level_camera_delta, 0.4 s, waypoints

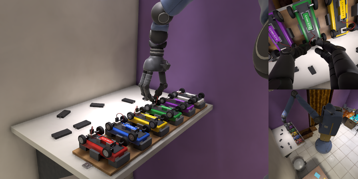R 92 338 960, -5 99 -12, -87 -10 -49, 12, tips 0 -18 177, 15 17 178, -15 16 178. Base. Camera 1231, 1 31 95, 100 -3 0

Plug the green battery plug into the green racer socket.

R498500502500497500488t500507500i500492500m500493500 B500500500
